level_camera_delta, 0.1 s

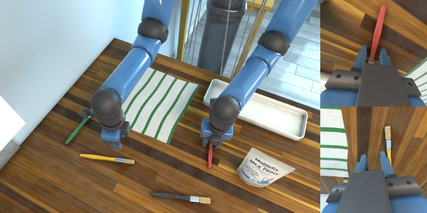R -133 733 345, 0 100 1, -13 1 -99, 34. L 187 785 362, 0 100 0, -99 0 16, 34. Base. Camera 797, 1 84 55, 100 -1 0

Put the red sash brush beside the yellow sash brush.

R469499468499500501500 L500504501500500500499 B500500500
